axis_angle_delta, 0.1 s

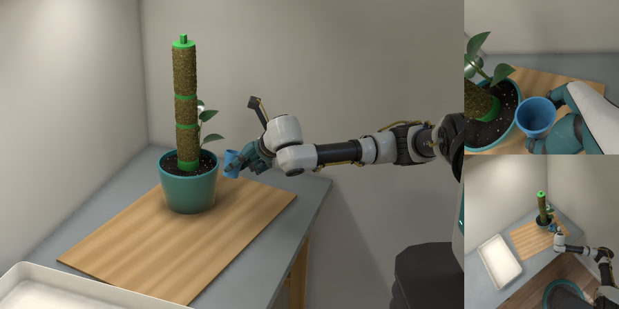R 451 -554 156, 74 -9 -66, -40 -85 -33, 32, tips 17 21 124, 23 67 125, 5 68 125, -10 43 56, -22 42 51. Base. Camera 512 897 1002, -3 -87 -49, -100 4 0

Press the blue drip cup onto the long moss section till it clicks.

position: 3.3 2.0 3.6; rotation: 0.69 -0.30 0.65 10.0; gripper: 1.7; thumb: 0.3 4.0 -1.6; index: -0.2 -2.0 -0.7; middle: 0.0 -2.0 -0.8; ring: 0.0 0.0 0.0; little: 0.0 0.0 0.0
base: 0.0 0.0 0.0
